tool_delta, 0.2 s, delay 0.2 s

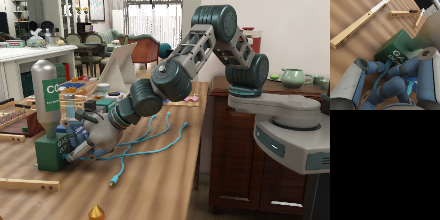R -242 341 702, -76 64 13, 17 0 98, 19, tips 0 -14 156, 21 0 125, 0 24 158, 23 0 99. Base. Camera 380, 0 29 96, 100 0 0

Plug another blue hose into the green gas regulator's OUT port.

R491501497499502500499t500500501i500500500m500500500r500500499 B500500500
